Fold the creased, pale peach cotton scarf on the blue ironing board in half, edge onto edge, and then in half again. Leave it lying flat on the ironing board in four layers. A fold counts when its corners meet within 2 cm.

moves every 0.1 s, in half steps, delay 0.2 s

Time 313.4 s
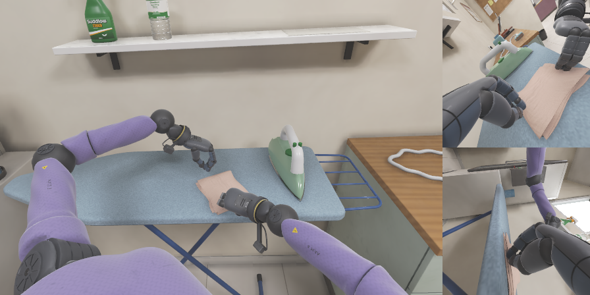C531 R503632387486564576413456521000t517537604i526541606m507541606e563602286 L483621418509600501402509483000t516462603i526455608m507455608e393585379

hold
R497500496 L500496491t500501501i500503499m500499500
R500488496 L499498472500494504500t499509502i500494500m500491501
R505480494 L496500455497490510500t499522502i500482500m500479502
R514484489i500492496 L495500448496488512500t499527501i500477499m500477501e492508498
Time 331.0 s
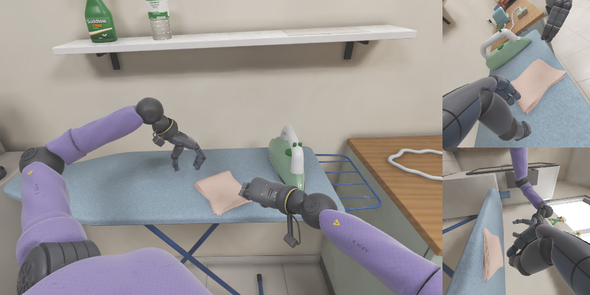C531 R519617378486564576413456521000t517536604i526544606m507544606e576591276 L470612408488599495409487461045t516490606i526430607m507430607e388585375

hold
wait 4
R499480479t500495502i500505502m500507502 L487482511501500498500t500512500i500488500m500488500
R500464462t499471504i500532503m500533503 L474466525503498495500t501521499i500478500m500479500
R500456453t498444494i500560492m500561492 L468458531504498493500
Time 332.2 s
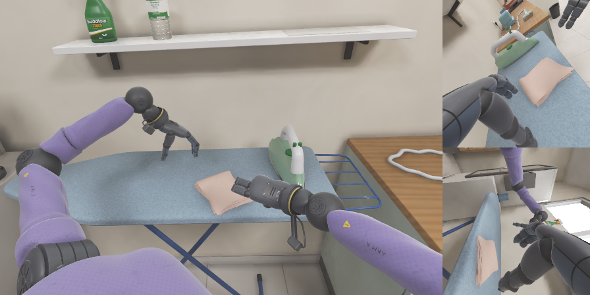C531 R518607368486564576413456521083t515477597i526608597m507608597e580579268 L462602417494600497409493460083t517510604i526408607m507408607e386585374

R499456454t501497497i500501498m500501498 L468460531504498493500
R501456455 L468460531503498495500e510494507
R500460457 L471462530503498495500
R499474472 L482478518502500496500
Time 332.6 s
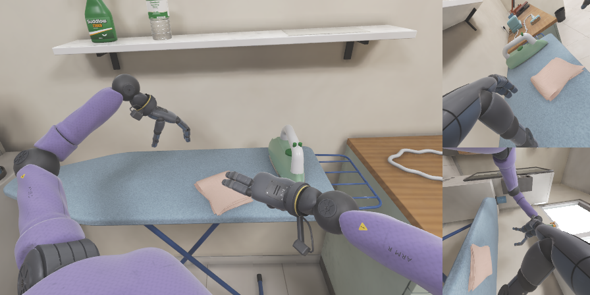C531 R518599360486564576413456521083t517469591i526613592m507613592e582570260 L456595424498600499409498458083t517511604i526408607m507408607e386584374

L494488503
hold
hold
hold
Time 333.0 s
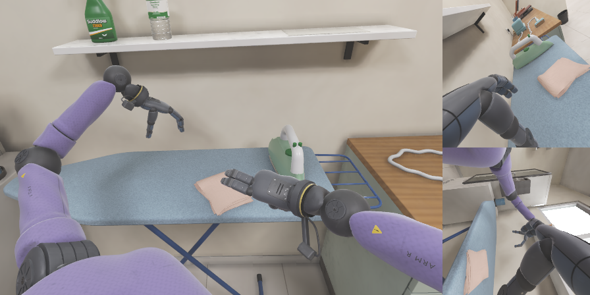C531 R518595356486564576413456521083t517469591i526613592m507613592e583567257 L453591428500600500409500458083t517511604i526408607m507408607e387584375

hold
hold
hold
hold
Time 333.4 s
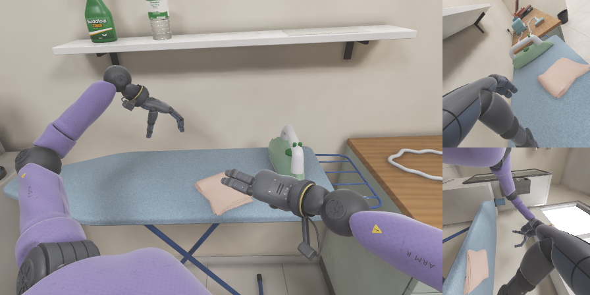C531 R518595356486564576413456521083t517469591i526613592m507613592e583567257 L453591428500600500409500458083t517511604i526408607m507408607e387584375

hold
hold
hold
hold
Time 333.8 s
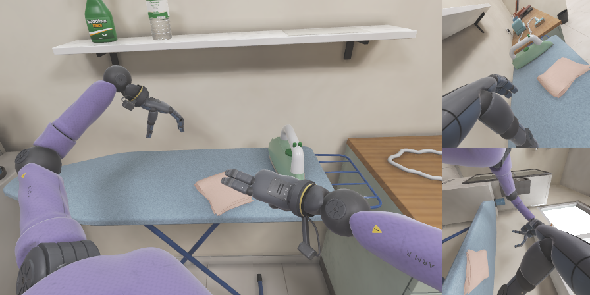C531 R518595356486564576413456521083t517469591i526613592m507613592e583567257 L453592428500600500409500458083t517511604i526408607m507408607e387584375

done
